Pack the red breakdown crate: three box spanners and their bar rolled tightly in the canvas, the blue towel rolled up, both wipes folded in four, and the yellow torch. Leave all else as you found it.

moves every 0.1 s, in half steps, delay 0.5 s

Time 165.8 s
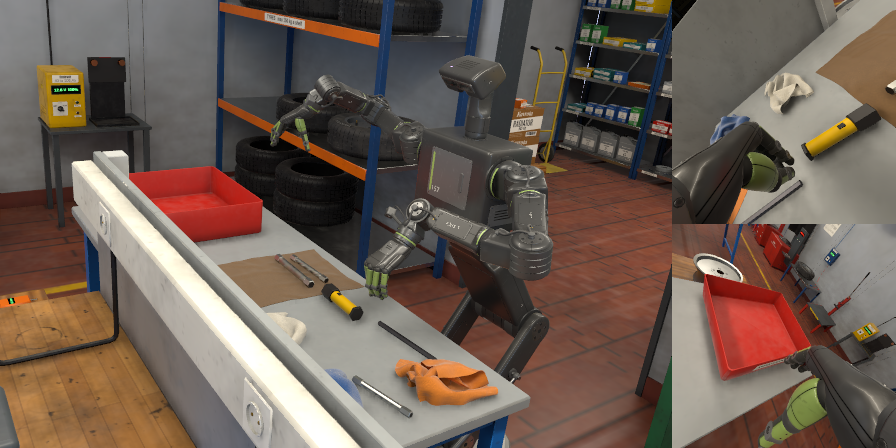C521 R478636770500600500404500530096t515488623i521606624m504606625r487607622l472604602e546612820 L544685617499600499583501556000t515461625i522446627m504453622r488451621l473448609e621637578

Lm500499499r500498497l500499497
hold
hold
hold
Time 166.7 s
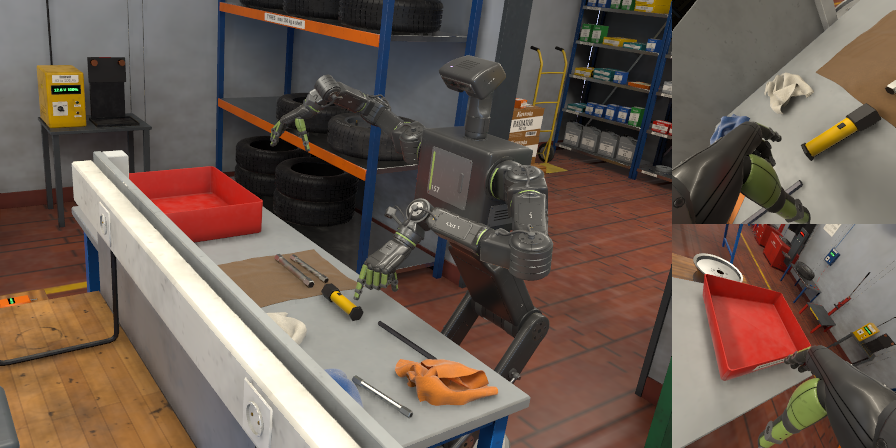C521 R478636770500600500404500530096t515488623i521606624m504606625r487607622l472604602e546612820 L544685617499600499583501556072t516512623i516395624m506456574r491460567l479461559e621637578

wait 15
L510502490t499494501i499506501
L518504480500498500500t499491502i499508502r500500499
L522504477t500486503i500513503m500500498r500500498l500500498
L521504475t500493500i500507500m501500500r499500500l500500501
L521504475500498500500m500500501l500500501
L521504478t500500499i500500499m500500501r500500501l500500501
L521506478500498500500t500497499i500503498
L519506476t500496500i500503500
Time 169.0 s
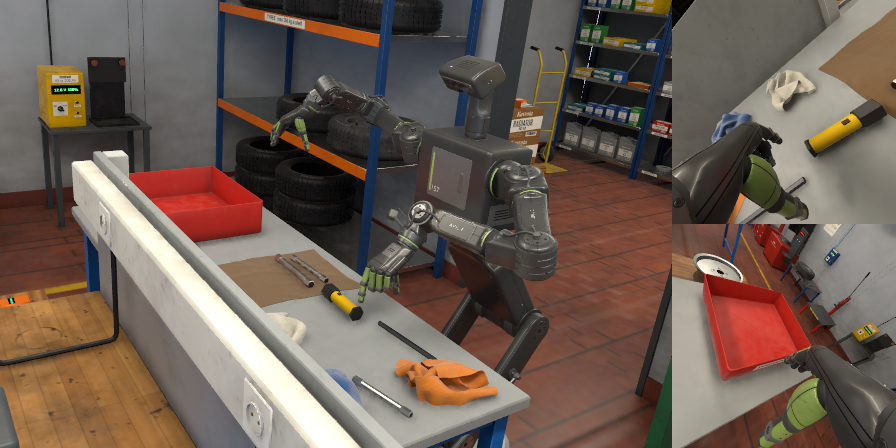C521 R478636770500600500405500530096t515488623i521606624m504606625r487607622l472604602e546612820 L546686614499600499583501556062t515506624i515401625m506456574r491460566l479461559e624637578

L519504476500498500500t500491501i500509501m500500498r500499498l500500499
L519504476t500497498i500505493m499500500r500500499l501500500
L521504478503498500500t500496492m500500501l501500500
L521504478i500500492m500500501r500500501l500500501
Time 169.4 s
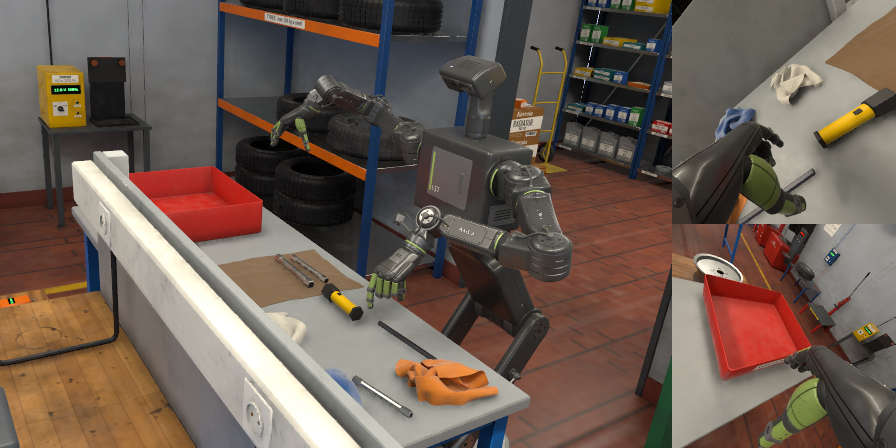C521 R478636770500600500404500530096t515488623i521606624m504606625r487607622l472604602e546612820 L550687609499600499582501557053t515500624i515407625m506456574r490460566l479461560e631637577

L519506476500498500500t500499493i500502492
L519506476t500495491i500504493
L519504476500498500500t500494491i500504492
L519504476t500494492i500504495
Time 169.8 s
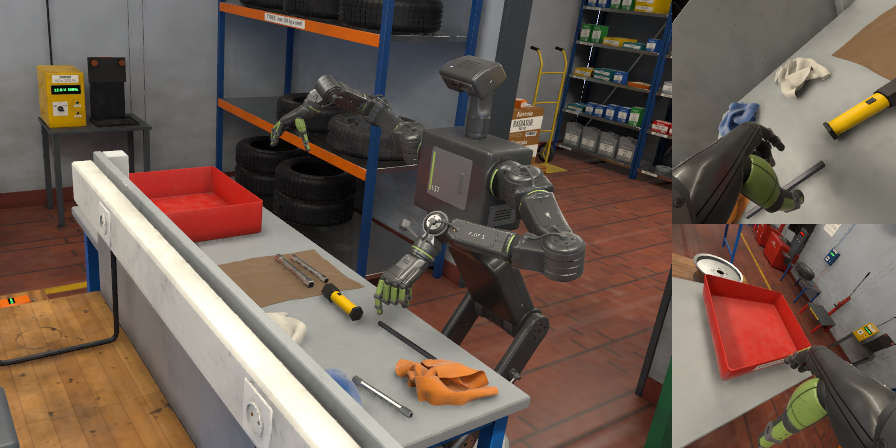C521 R478636770500600500404500530096t515488623i521606624m504606625r487607622l472604602e546612820 L554689604500600499581501558041t515493624i515417622m506456574r490460565l479461559e638636577

L519508479500498500500t501495496i501504497
L517510483t501495498i501505499
L514512486500498500500t501496499
L510516490t500499499i500502499
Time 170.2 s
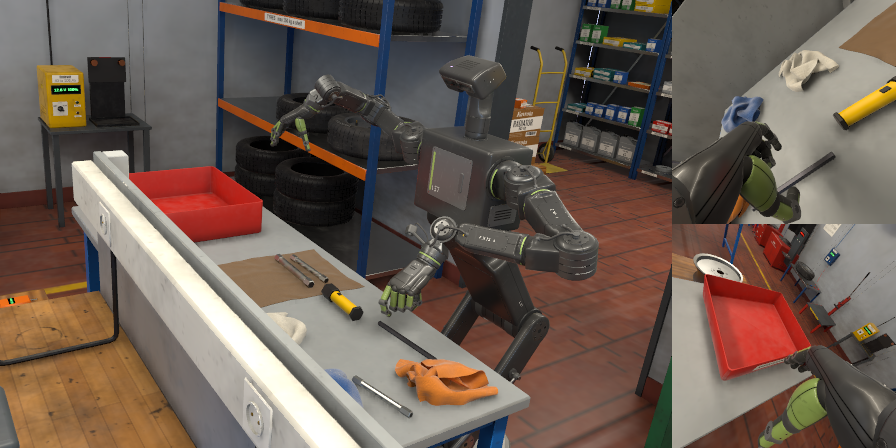C521 R478636770500600500404500530096t515488623i521606624m504606625r487607622l472604602e546612820 L558690600500600500580500559036t516489613i515419612m506456574r490460566l479461560e645635577

L505520493t500496499i500504499m500500498r500500498l500500498
L505522496t500497500i500505500m501500500r499500500l501500500
L502522499t500497500m500500501
L502522499t500498500i500504500m500500501r500500501l500500501
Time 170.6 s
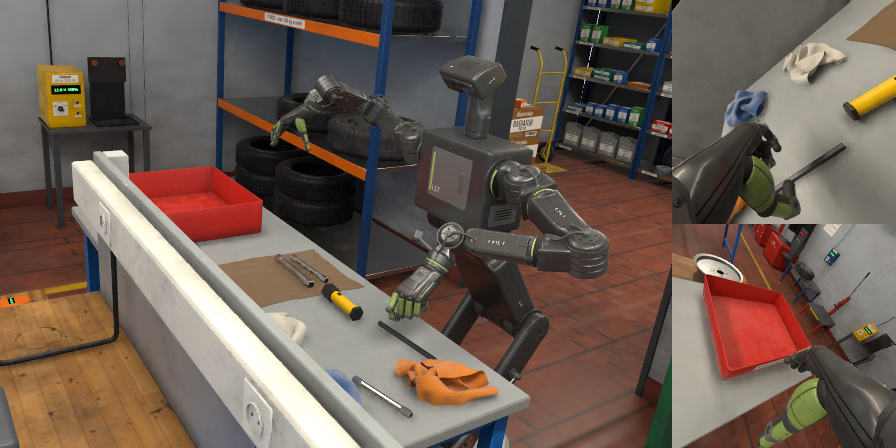C521 R478636770500600500404500530096t515488623i521606624m504606625r487607622l472604602e546612820 L562692596500600500580500560028t516483607i516424608m506456574r490460566l479461560e650634578

L500518500i500504500
L500512500t501497500e496498498
L502506499t501497500i500502500
L502502499t501496500
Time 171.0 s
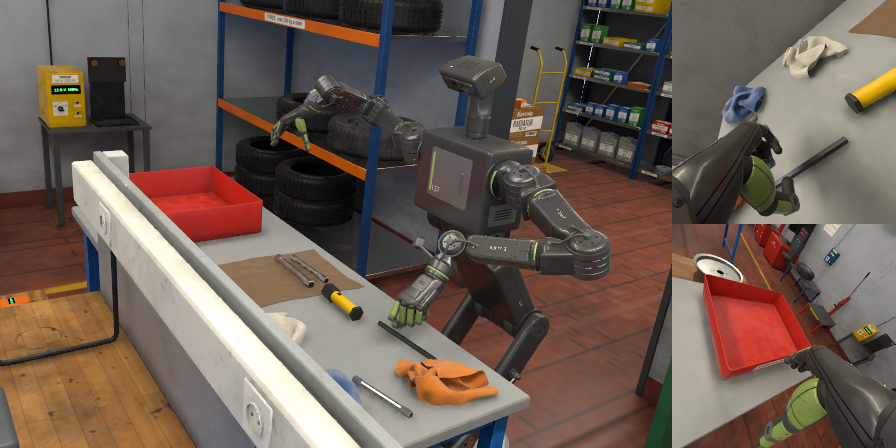C521 R478636770500600500404500530096t515488623i521606624m504606625r487607622l472604602e546612820 L563697594500600500579500561021t516478606i517429607m507456574r490460565l479461559e652635578

Lt500499500i500502500
Lt500497499i501505498m500500498r500500498l501500498
Lt500500499i500501500m500500499r500500499l501500500
Lt500496499i500503499m500500498r500500498l500500498
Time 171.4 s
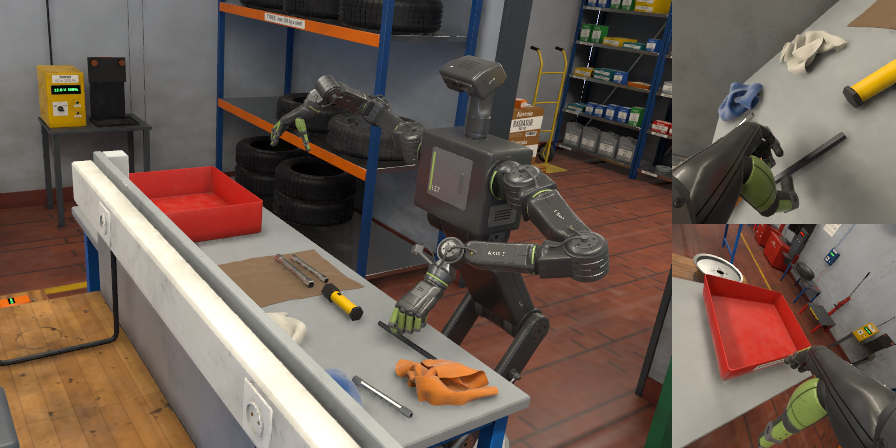C521 R478636770500600500404500530096t515488623i521606624m504606625r487607622l472604602e546612820 L563700594500600500579500561016t517476606i517433608m506456574r490460566l478461560e651636578

Lt500500501i499497501m500500501r500500501l500500501
L500506500
L500512500
L500516500m500500501
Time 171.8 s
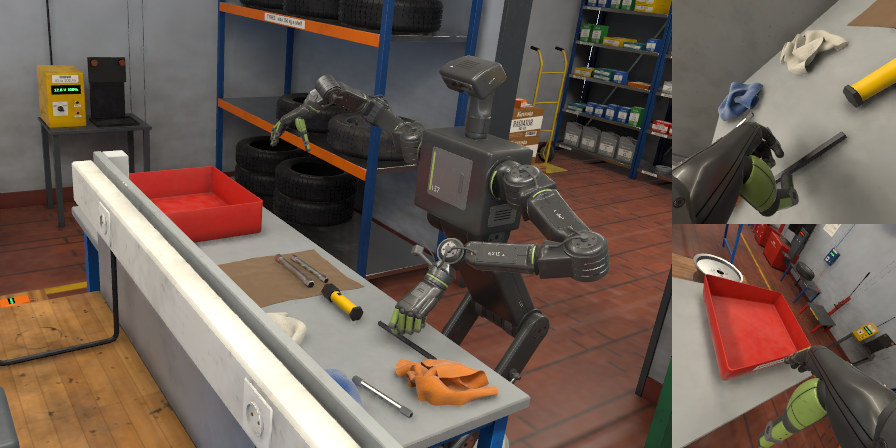C521 R478636770500600500404500530096t515488623i521606624m504606625r487607622l472604602e546613820 L563701594500600500579500561012t517473606i518436607m506456573r490460565l479461559e651635578

L500516500
L502516499
L502516499
L502516499
L502514499
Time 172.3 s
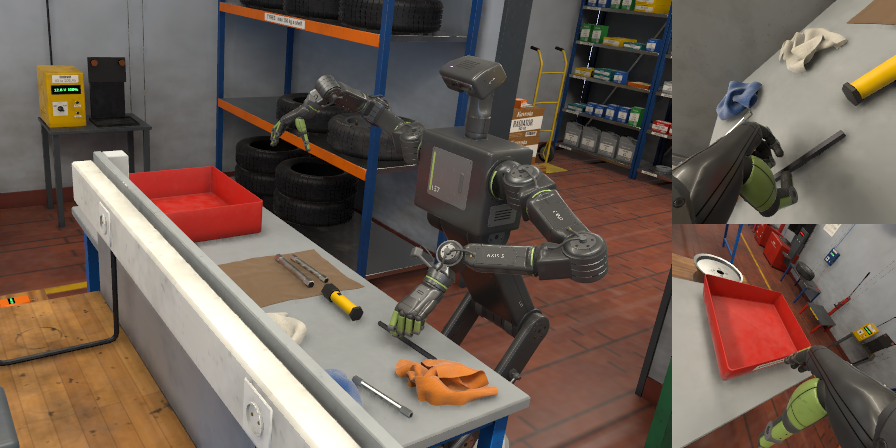C521 R478636770500600500404500530096t515488623i521606624m504606625r487607622l472604602e546613820 L563703594500600500579500561012t517472606i517434608m506456574r490460566l479461560e651636578

hold
L501502502
Li500500501
hold
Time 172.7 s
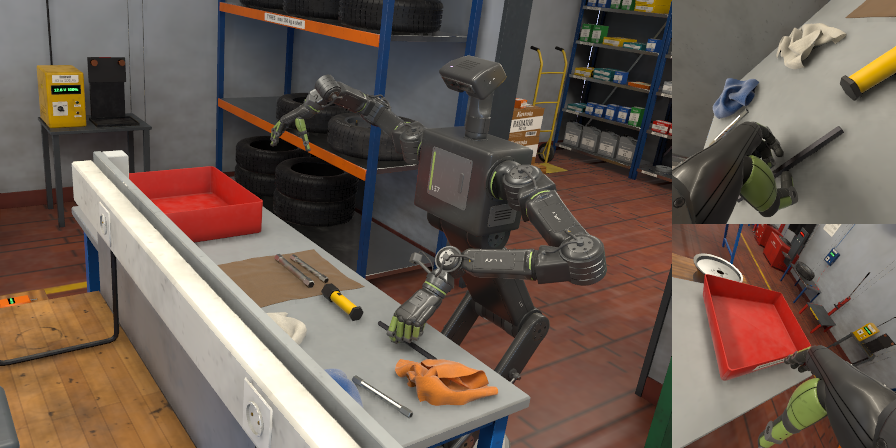C521 R478636770500600500404500530096t515488623i521606624m504606625r487607622l472604602e546613820 L563707594500600500579500561012t517472606i517434608m506457574r490460566l479461560e650638578

Lt500495500i500504501
hold
Li500505500
Li500505500
Lt500503500
Li500504501
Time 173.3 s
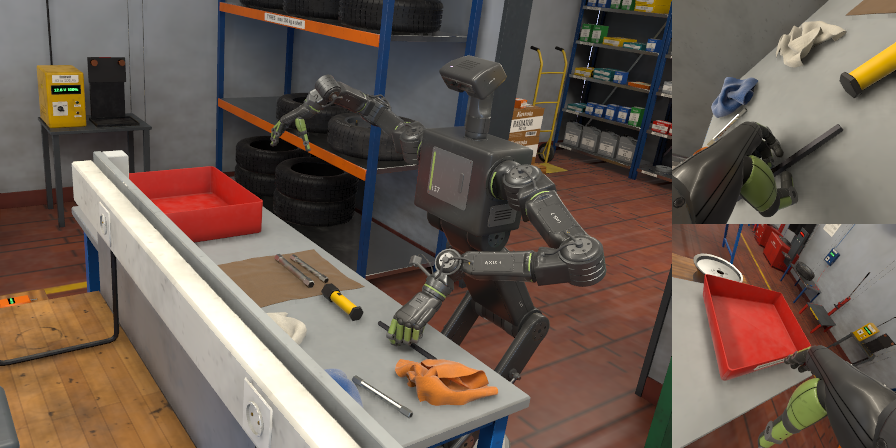C521 R478636770500600500404500530096t515488623i521606624m504606625r487607622l472604602e546613820 L563708594499600500579501561012t517472606i517434607m506457574r490460566l479461560e650638578

Li500504501
Li500504500
Li500505500
Lt500498499i500501499
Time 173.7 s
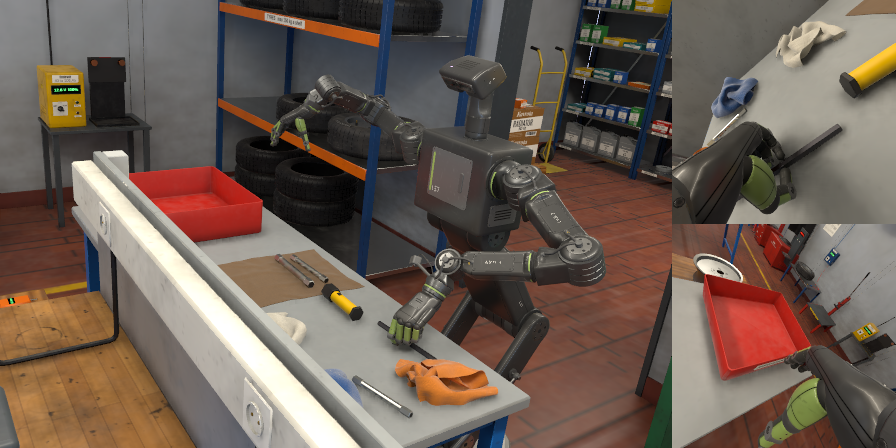C521 R478636770500600500404500530096t515488623i521606624m504606625r487607622l472604602e546613820 L563708594499600500579501561005t517467606i518440607m506457574r490460566l479461560e650638578

L503502500t501495498i501502498m500500498r500500498l500500498
Lt501493497i501503497m500500497r500500497l501500497
Lt501495498
Lt500497499i500504499m500500497r500500497l501499497
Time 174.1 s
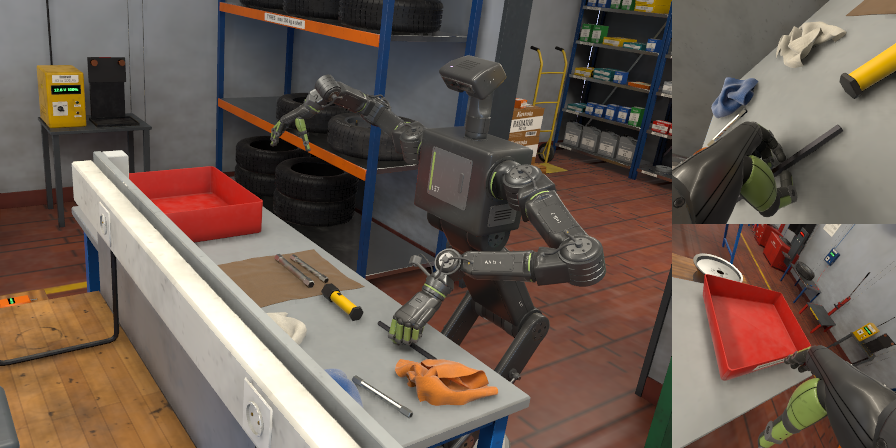C521 R478636770500600500404500530096t515488623i521606624m504606625r487607622l472604602e546613820 L562708594499600500579501561006t517471606i519443608m506457574r490460566l479461560e650638578

Lt500499500m500500497r500500497
Lm500500497l500500498
Lm500500497r500499498l500499498
hold
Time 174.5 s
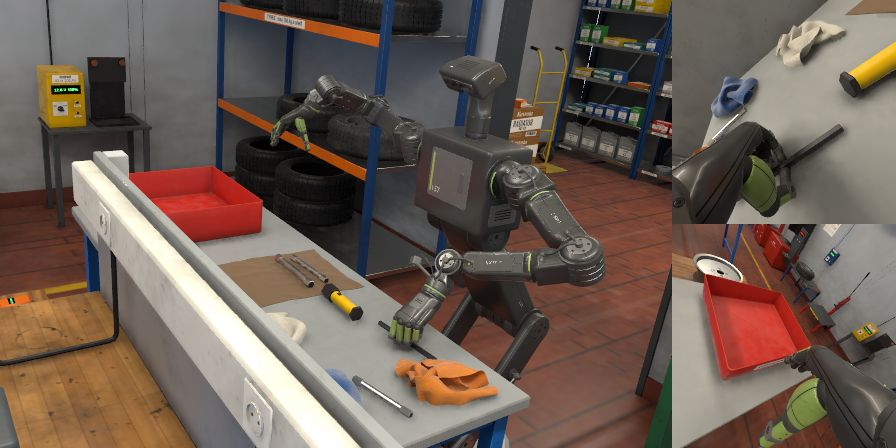C521 R478636770500600500404500530096t515488623i521606624m504606625r487607622l472604602e546613820 L563708594500600500579500561002t518467605i519444606m506456572r490460564l479461558e650639578

L502494499
L502486499
L502482499
L502478499t500497499i501506498
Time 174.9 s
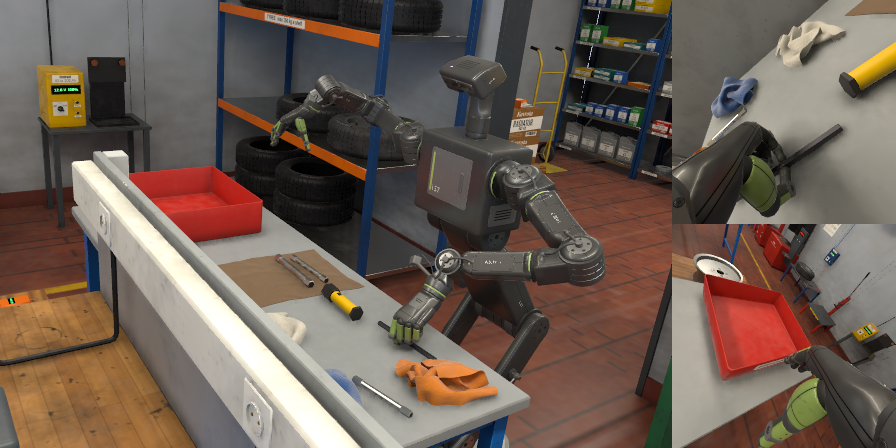C521 R478636770500600500404500530096t515488623i521606624m504606625r487607622l472604602e546613820 L563708594500600500579500561001t518466606i519444607m507456569r490460561l479460555e650638578

L502478499t499496498i501506497m500499499r499499499l500500499
L499478498t499495498i501507497m500499498r499499498
L500478500t500493497i502508496m500499497l500500498
L501480502r500499498l500499498
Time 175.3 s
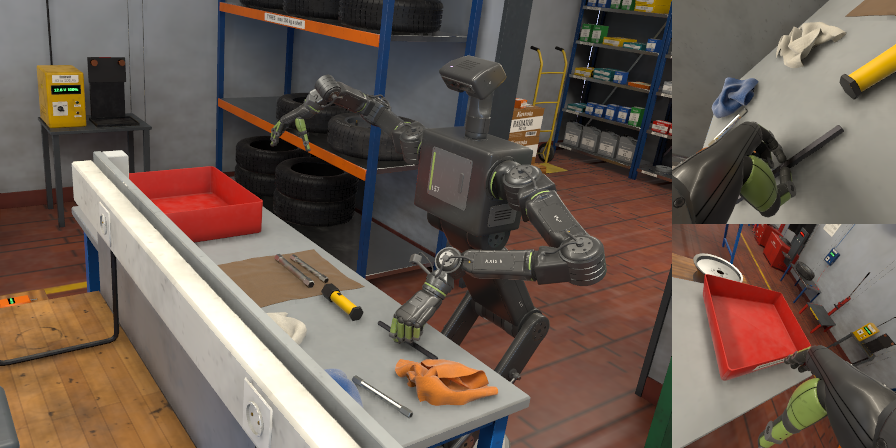C521 R478636770500600500404500530096t515488623i521606624m504606625r487607622l472604602e546613820 L563706594500600500579500561001t518467606i519445607m507456567r490459560l479459554e650638578

L502488499
L502494499
hold
Lt500493496m500500499r500499499
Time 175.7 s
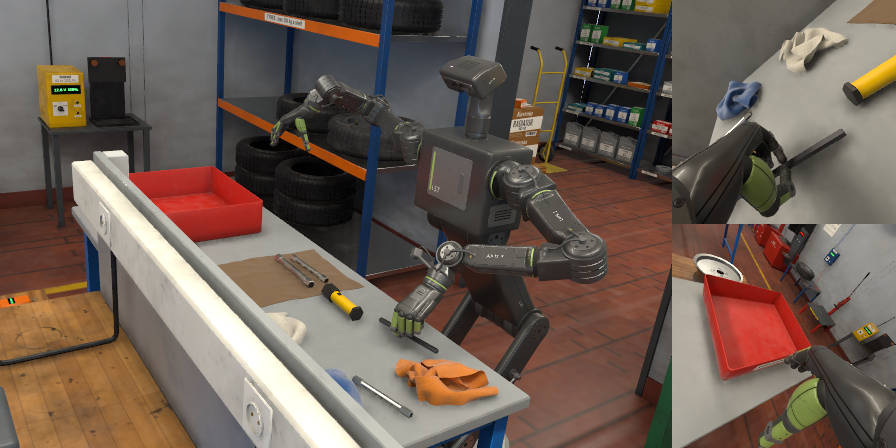C521 R478636770500600500404500530096t515488623i521606624m504606625r487607622l472604602e546613820 L563702594500600500579500561001t517466607i519445608m507456566r490458559l478459553e651637578

L500496500
L497486503
L494474508
L492468509
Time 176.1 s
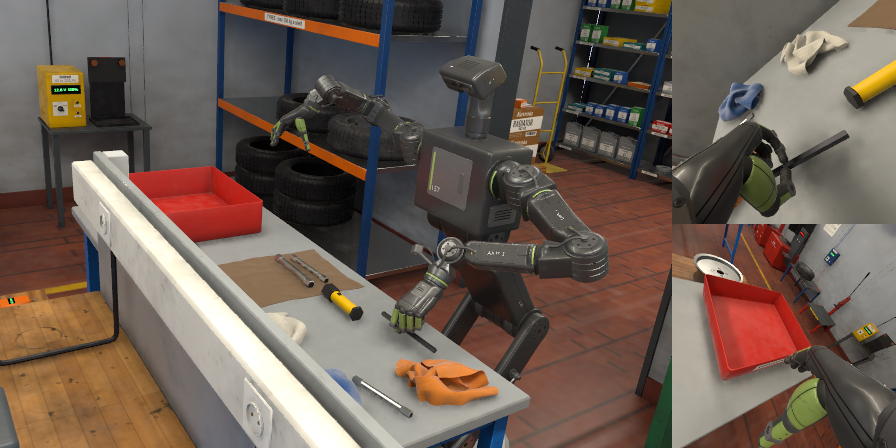C521 R478636770500600500404500530096t515488623i521606624m504606625r487607622l472604602e546613820 L563700594500600500579500561001t518467607i521446609m507455564r490457557l478458551e651636578

L492470509
L490472513
L487474519
L481480524
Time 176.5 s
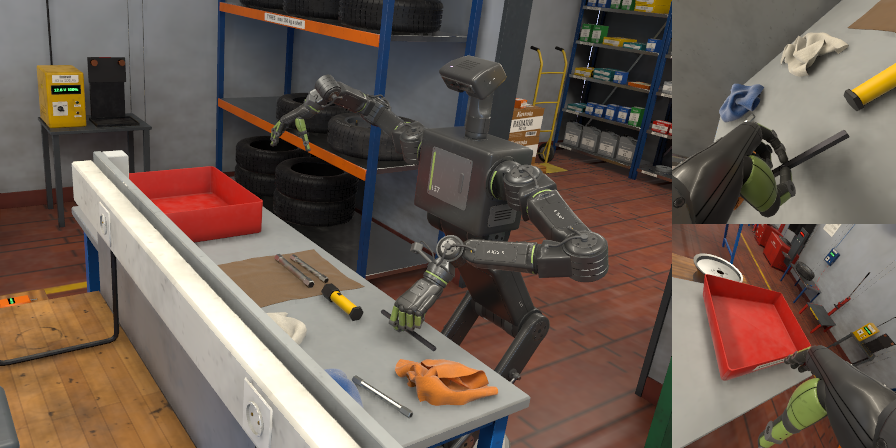C521 R478636770500600500404500530096t515488623i521606624m504606625r487607622l472604602e546613820 L562699594500600500579500561001t518466607i521446609m507455563r490457556l478458551e651636578

L477484529e458500496
L473488537
L470490542
L467494548
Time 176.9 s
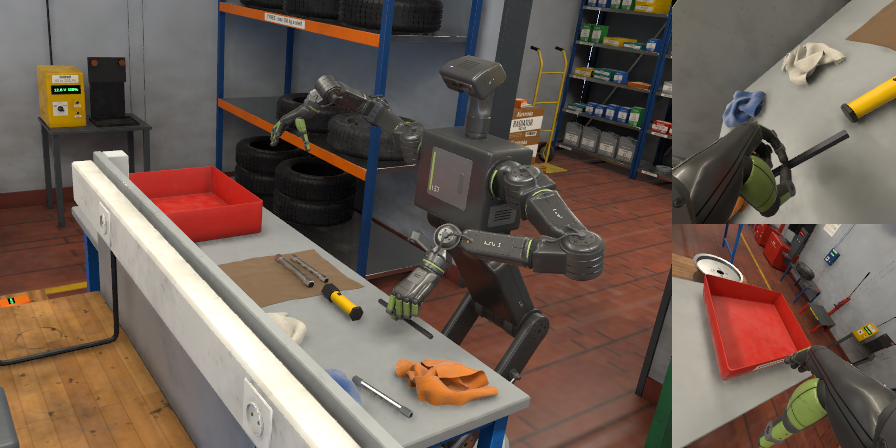C521 R478636770500600500404500530096t515488623i521606624m504606625r487607622l472604602e546613820 L560692597500600500579500561001t518466607i521446609m507455563r490457556l478458551e648635577

L460494553
L457496555
L456496559e415510515
L455498562500502500500
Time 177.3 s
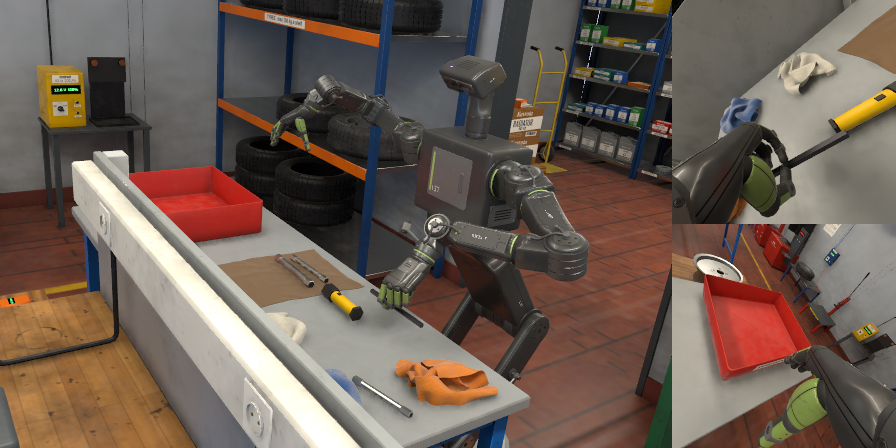C521 R478636770500600500404500530096t515488623i521606624m504606625r487607622l472604602e546612820 L554690604500600500579500561001t518466607i521446609m507455563r490457556l478458551e639635577

L454498563
L454498563
L452496565
L454496563
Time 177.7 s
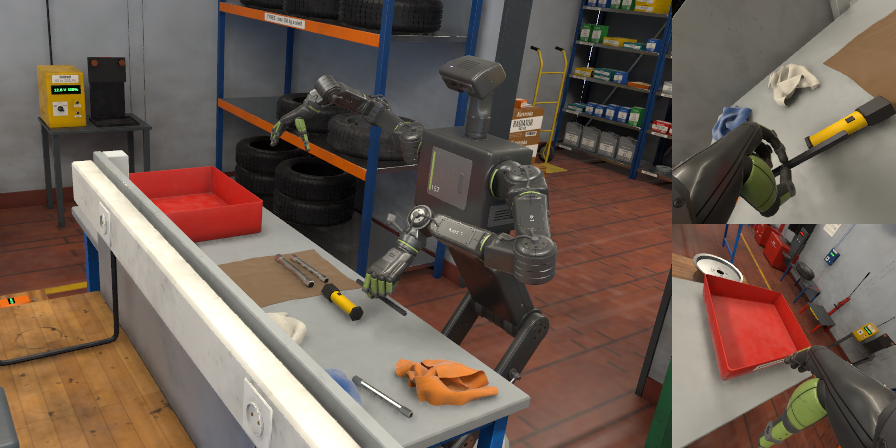C521 R478636770500600500405500530096t515488623i521606624m504606625r487607622l472604602e546612820 L545689616500600500579500561001t518466607i521446609m507455563r490457556l478458551e624640578

L452498565500502500500e425506548
L454498563e431500548
L454496563e434498551
L454496563500502503500t501494497
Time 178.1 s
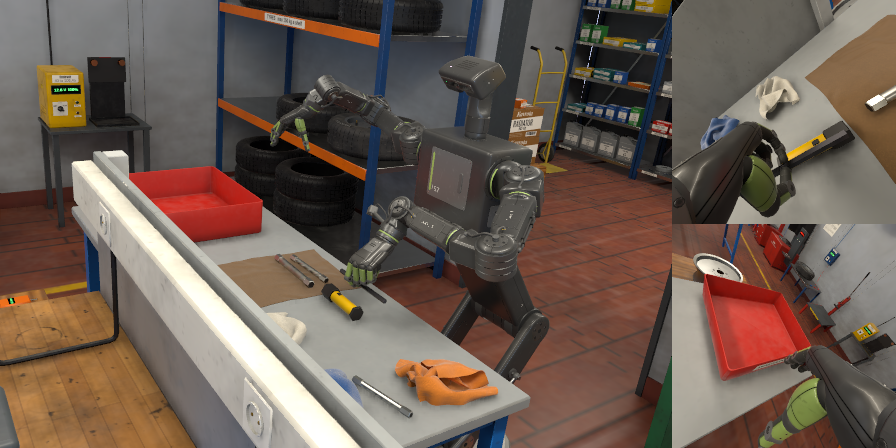C521 R477636770500600500405500530096t515488623i521606624m504606625r487607622l472604602e546613820 L535689628500600500580500560001t518466607i521446609m507455563r490457556l478458551e605643584

L452496565
L454496563
L454496563
L457498558e455494562
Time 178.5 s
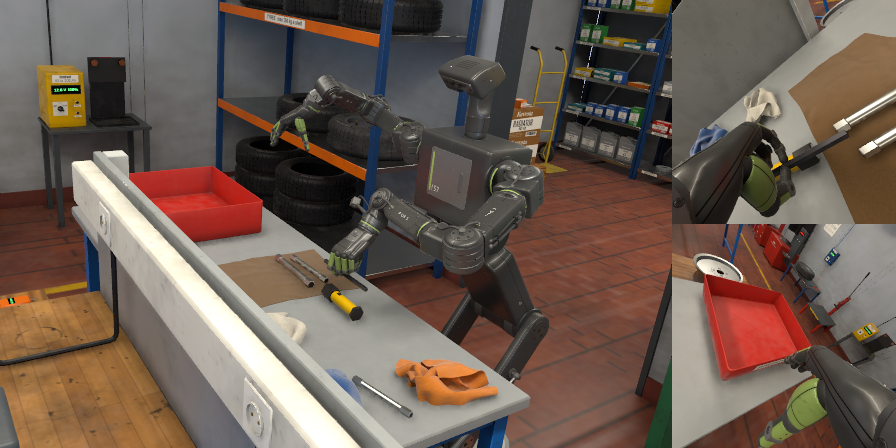C521 R477636770500600500404500530096t515488623i521606624m504606625r487607622l472604602e546612820 L523689644501600500580500560001t518466607i521446609m507455563r490457556l478458551e588644595

L459500557501502502500
L465504552
L469508548
L473510540
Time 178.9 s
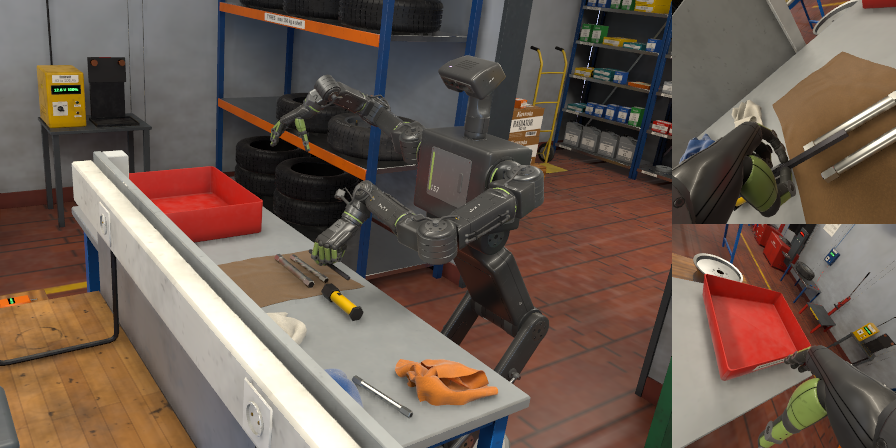C521 R478636770500600500405500530096t515488623i521606624m504606625r487607622l472604602e546613820 L512689658500600500581500559001t518466607i521446609m507455563r490457556l478458551e576645607

L478512536
L481516531
L485516525
L490516519
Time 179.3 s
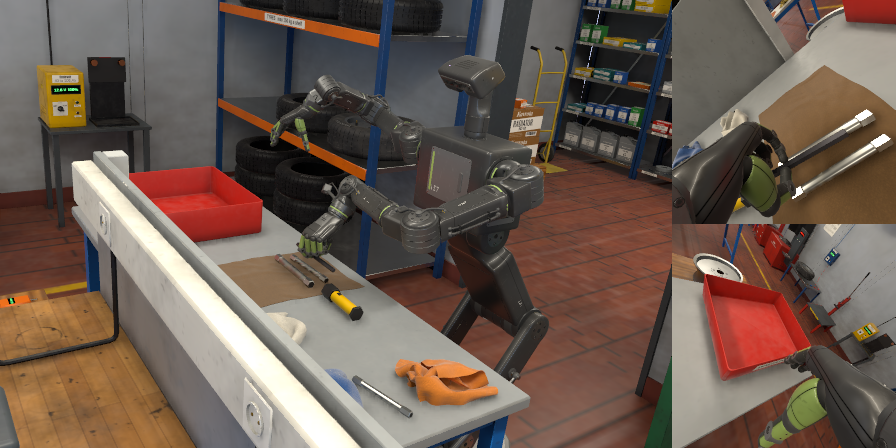C521 R477636770500600500404500530096t515488623i521606624m504606625r487607622l472604602e546612820 L502690671500600500581500558001t518466607i521446609m507455563r490457556l478458551e567645620

L496514514
L499516508e496500514
L501516502500500500500
L502514499
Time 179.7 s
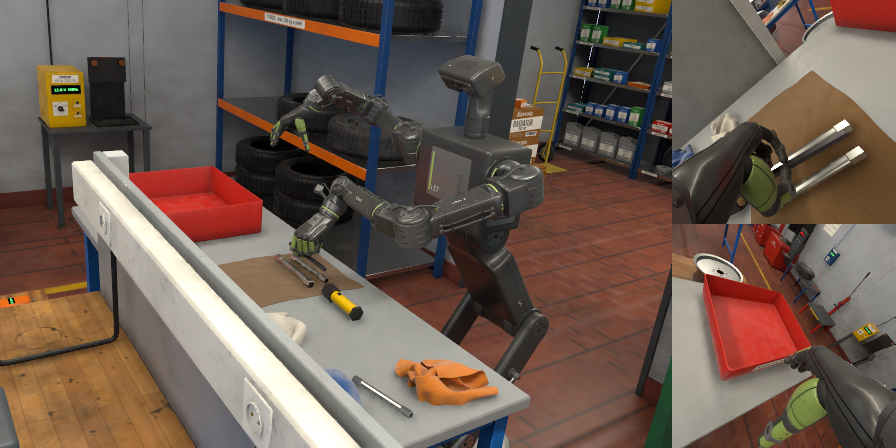C521 R478636770500600500405500530096t515488623i521606624m504606625r487607622l472604602e546612820 L497694678500600500581500558001t518466607i521446609m507455563r490457556l478458551e564646630

L503514500
L503516500
L503514500
L503506500
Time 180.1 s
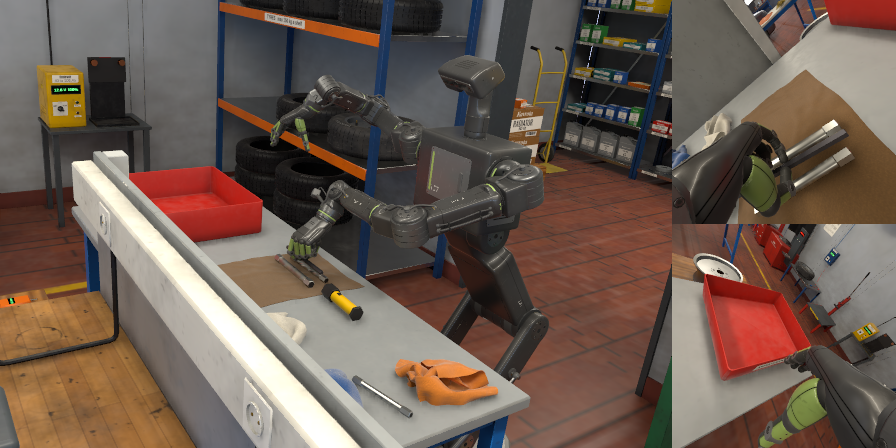C521 R478636770500600500404500530096t515488623i521606624m504606625r487607622l472604602e546612820 L495698681500600500581500558001t518466607i521446609m507455563r490457556l478458551e563647634

L503500500
hold
hold
Lt501497498i500504497
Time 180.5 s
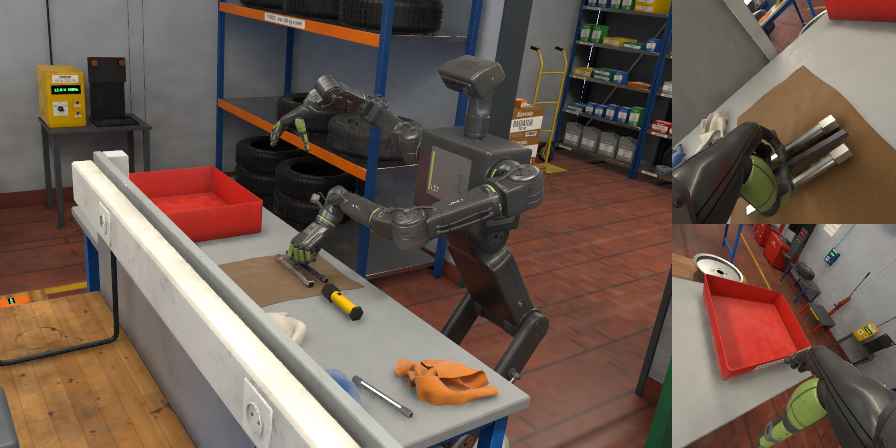C521 R478636770500600500404500530096t515488623i521606624m504606625r487607622l472604602e546612820 L495703681500600500581500558001t518466607i521446609m507455563r490457556l478458551e563649635

Lt500500499i500501500
Lt500502500i500498500
Lt500505500i500495500
Lt499506500i499490499m500501503r500501502l500501501
Lt499502499i499490499m500500506r500503504l501502505
Lt500498499i498494499m500500506r500501503l500501503
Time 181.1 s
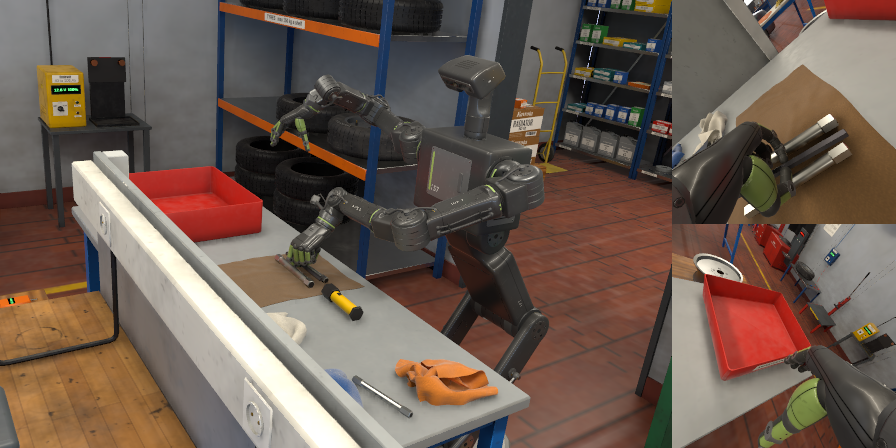C521 R478636770500600500404500530096t515488623i521606624m504606625r487607622l472604602e546612820 L495703681500600500581500558001t518466607i521446609m507455563r490457556l478458551e563650635

Lt500497500i498497500m500500506r500503504l501501505
Lt500498500m500501505r500501505l500501504
Li498500501m500501504r500501505
Lm500500503l500501502
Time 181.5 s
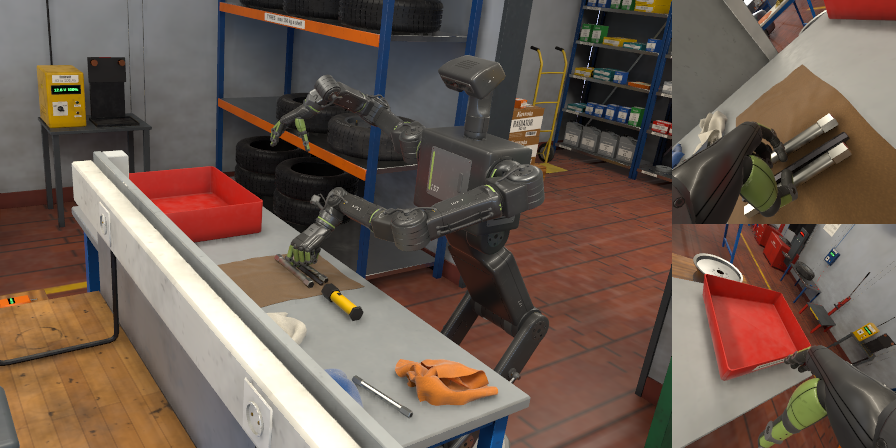C521 R478636770500600500405500530096t515488623i521606624m504606625r487607622l472604602e546612820 L495703681500600500581500558008t518471607i520441608m507456563r490457557l478458551e563650635

Li499501501r500500502l501500501
Li499501500
L503490497i499501500r500500501
L505470496i499501500l500500501
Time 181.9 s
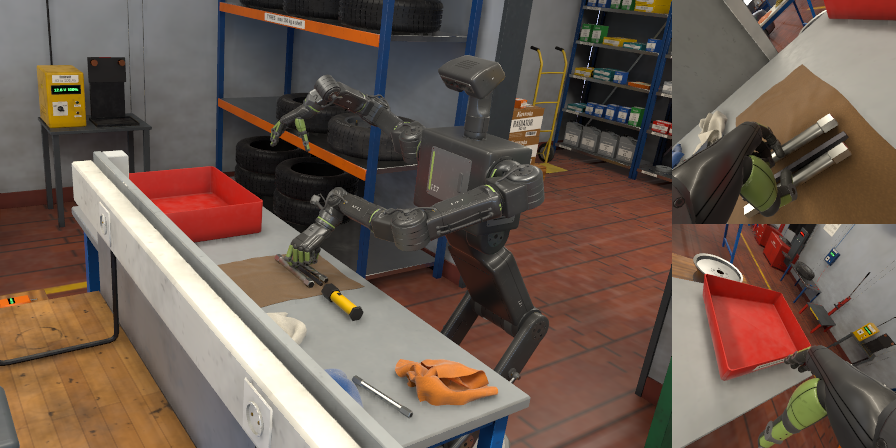C521 R478636770500600500404500530096t515488623i521606624m504606625r487607622l472604602e546612820 L495703681500600500581500558009t518469607i518436607m507456571r490460562l479460557e563650635

L507456487i500501500
L514452473
L522454457
L526458443e513478446
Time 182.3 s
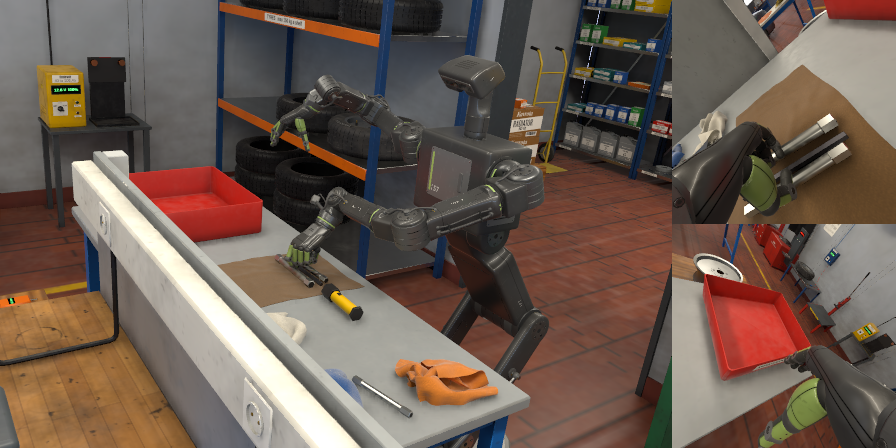C521 R478636770500600500404500530096t515488623i521606624m504606625r487607622l472604602e546612820 L495703681500600500581500558008t518469606i518436608m507456574r490460566l479461559e563650635

L530466429
L532472419500498500500
L535478410
L537486403499498498500e549488424
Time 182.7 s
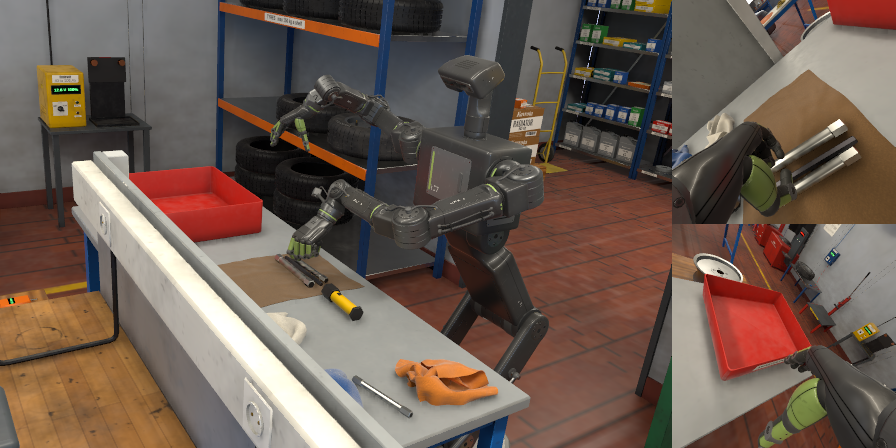C521 R477636770500600500404500530096t515488623i521606624m504606625r487607622l472604602e546612820 L497696678500600500581500558008t518469606i518437608m507456574r490460566l479461560e564647631

L536494401499496498500e554490427
L536496398500496500500e563492428
L536498398502496499500t500501500i500499500
L536496396
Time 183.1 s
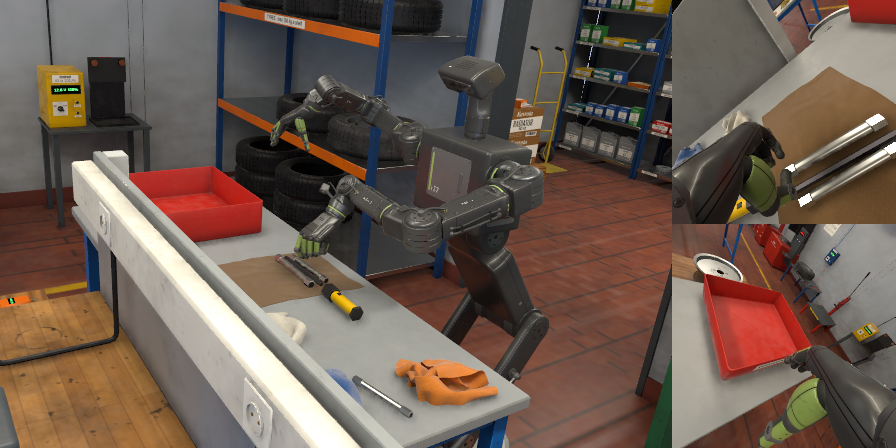C521 R478636770500600500404500530096t515488623i521606624m504606625r487607622l472604602e546613820 L503688663499600500581501559007t518469606i518437608m507456574r490460566l479461560e569643616

L538498397500498500500
L538498397500496500500e573488451
L536498396500496500500e573484456
L536496396500496500500
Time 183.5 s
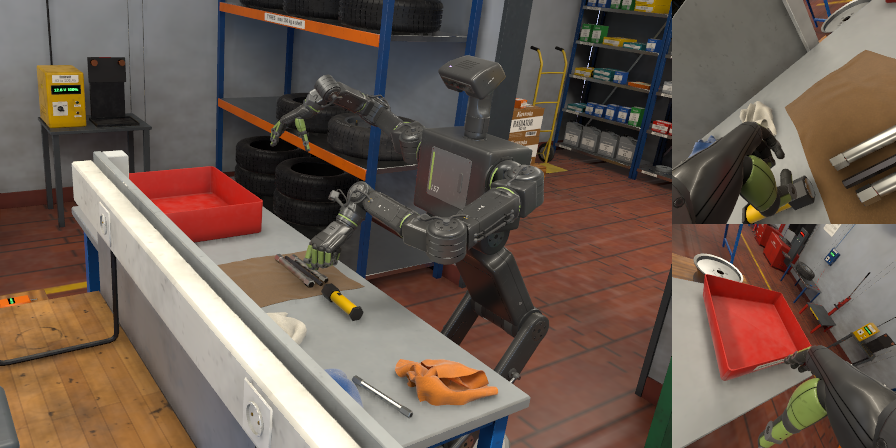C521 R478636770500600500404500530096t515488623i521606624m504606625r487607622l472604602e546612820 L510686642500600500580500561007t518469606i518437608m507456574r490460566l479461560e582642599

L538496397500496500500t500501500
L538498397
L536498396500496500500i500499500
L535498397e561484484
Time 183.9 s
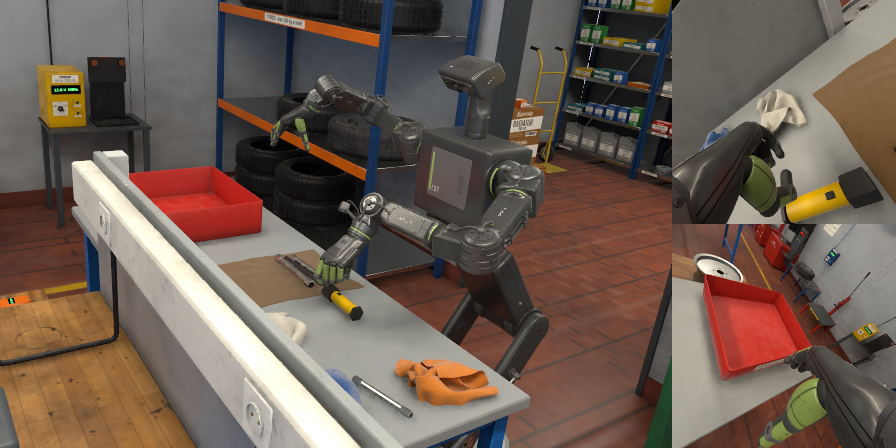C521 R478636770500600500404500530096t515488623i521606624m504606625r487607622l472604602e546612820 L518686619500600500578500563009t517470606i518436608m507456574r490460566l479461560e598640587

L536498396500496500500t500501500e557484487
L538496397498496501500e552488491
L538498397498496501500e546488493
L536498398500496500500
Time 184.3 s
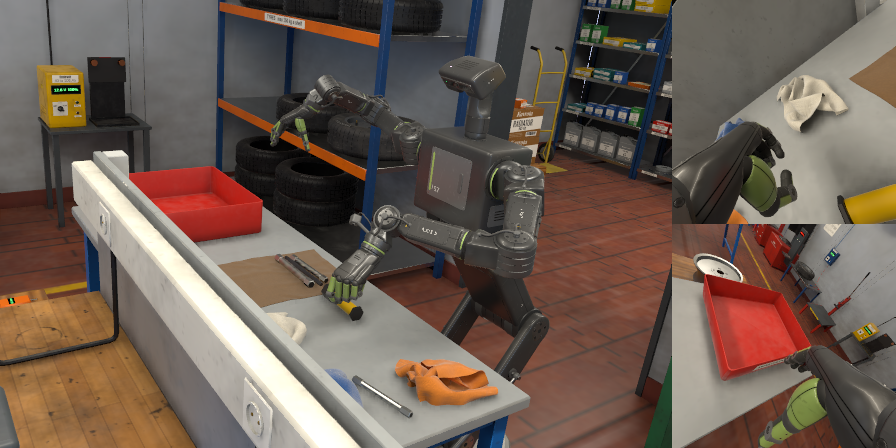C521 R478636770500600500404500530096t515488623i521606624m504606625r487607622l472604602e546613820 L526686596500600500577500564009t517470606i518436608m507456574r490460566l479461560e615638580

L533502404i500499499
L531506411498498501500
L527514419498498501500i500499500
L523520430500498500500
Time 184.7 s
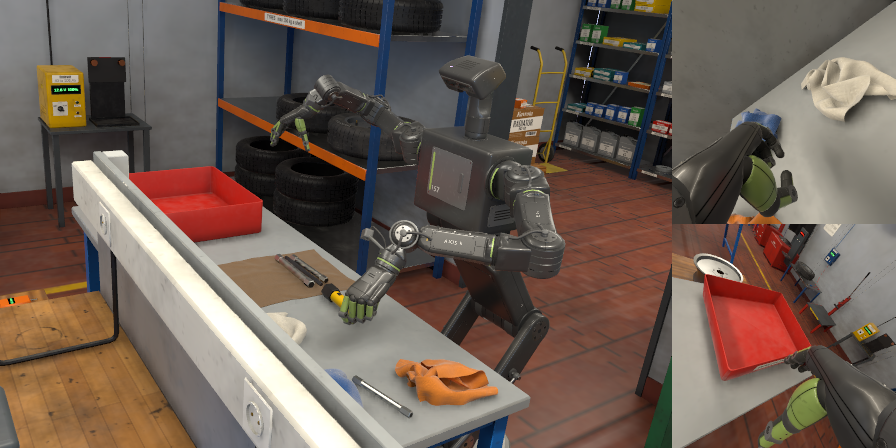C521 R478636770500600500404500530096t515488623i521606624m504606625r487607622l472604602e546612820 L533686574500600500575500567011t517471606i518435608m507456574r490460566l479461560e628635577

L517526442500498500500
L512528457
L507530471
L506528479
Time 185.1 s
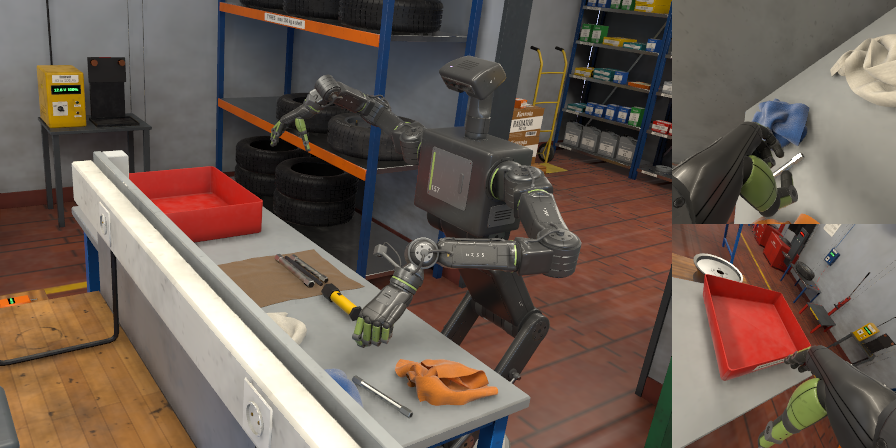C521 R478636770500600500404500530096t515488623i521606624m504606625r487607622l472604602e546613820 L540686552500600500573500568011t518471606i518435607m507456574r490460566l479461560e634634576

L504526486
L503526495
L503526500e496504501
L501524502
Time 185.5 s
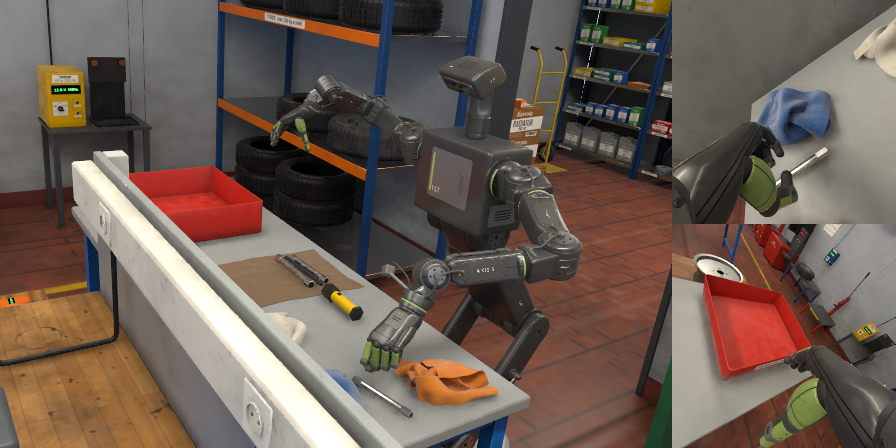C521 R478636770500600500404500530096t515488623i521606624m504606625r487607622l472604602e546613820 L544692539500600501573499569011t518471606i518434608m507456574r490460566l479461560e635636576

L501518502
L503508500
hold
hold
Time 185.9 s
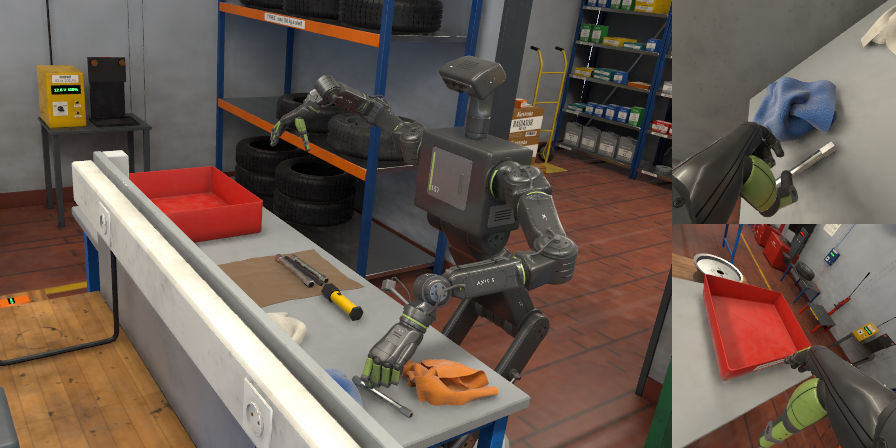C521 R478636770500600500404500530096t515488623i521606624m504606625r487607622l472604602e546613820 L545698536500600500573500569011t518471606i518434608m507456574r490460566l479461560e633638577

hold
hold
L503506500
L503512500
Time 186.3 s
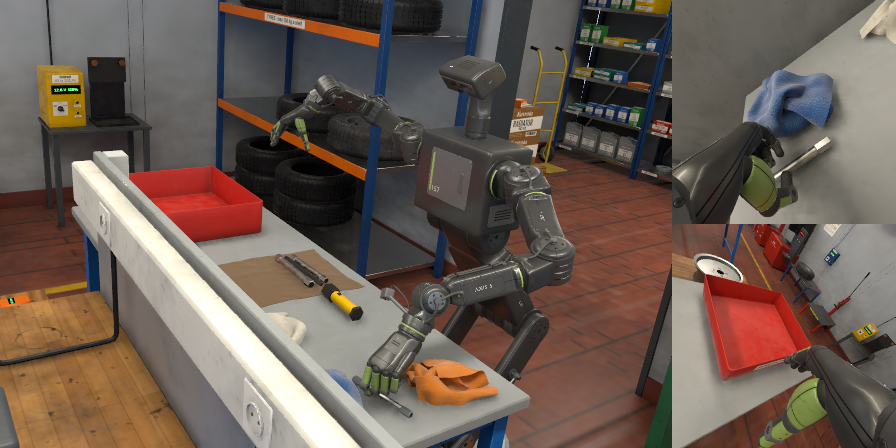C521 R478636770500600500404500530096t515488623i521606624m504606625r487607622l472604602e546612820 L545703536500600500573500569011t518471606i518434608m507456574r490460566l479461560e633639577

L502514499
L502514499
L503514500
L503514500
hold
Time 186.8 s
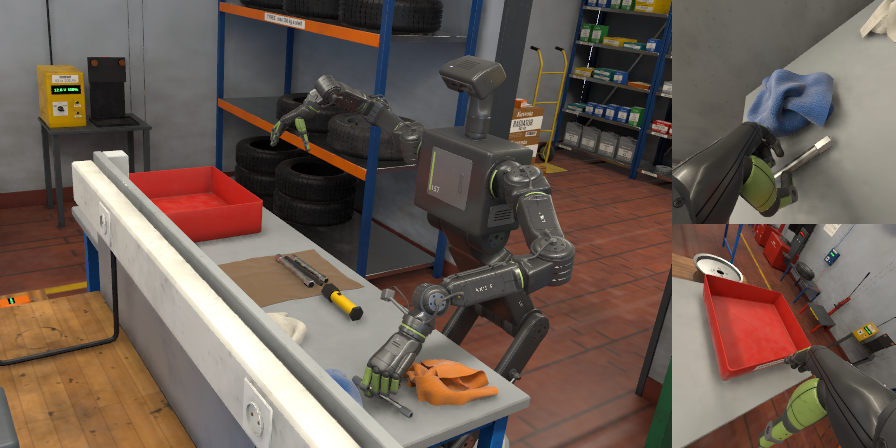C521 R478636770500600500405500530096t515488623i521606624m504606625r487607622l472604602e546612820 L545704536500600500572500569011t518471606i518434608m507456574r490460566l479461560e633639577

hold
Lt500495500i500504501
hold
Li500504500
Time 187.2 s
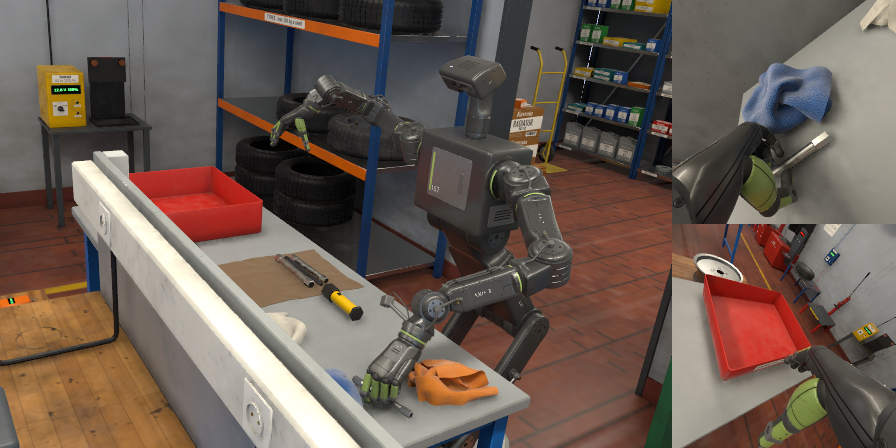C521 R478636770500600500404500530096t515488623i521606624m504606625r487607622l472604602e546612820 L545707535500600500572500569011t518471606i518434608m507456574r490460566l479461560e632641578

Lt500503500i500505500
hold
Li500504501
Li500504501
Li500504501
